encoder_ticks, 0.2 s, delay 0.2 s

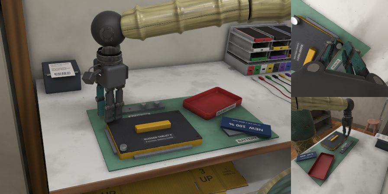R joints 120 15 69 95 -61 -77 -35, 701 112 62, 0 0 -100, 96 27 0, 28. Torso joints 393. Camera -30 285 513, 82 -31 -47, -33 -94 5
3415,2220,2833,3129,1351,1175,1654,28,393

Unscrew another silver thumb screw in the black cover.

3473,2195,2754,3133,1416,1238,2160,28,394
